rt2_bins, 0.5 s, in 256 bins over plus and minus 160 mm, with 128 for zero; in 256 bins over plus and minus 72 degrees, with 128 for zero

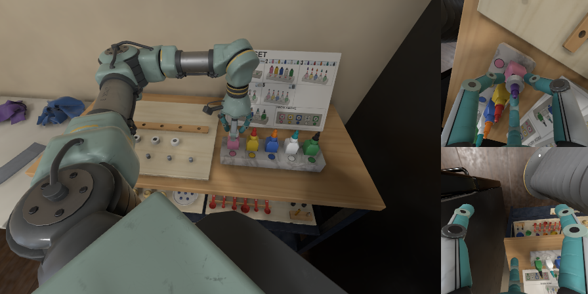R 335 -254 1122, 0 0 -100, 0 100 0, 142, tips 0 -82 147, 71 41 147, -71 41 147. L 449 307 973, 0 0 -100, -6 100 0, 38, tips 0 27 147, 23 -13 146, -23 -14 147. Base. Head 41 49. Camera 84 52 1400, 50 43 -75, 65 -76 0

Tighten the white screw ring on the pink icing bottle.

0 128 128 128 128 128 128 0 128 128 128 128 128 128 128 128 128 128 128 128 128 128 102 227 128 125 128 124 130 128 130 129 128 128 128 128 128 128
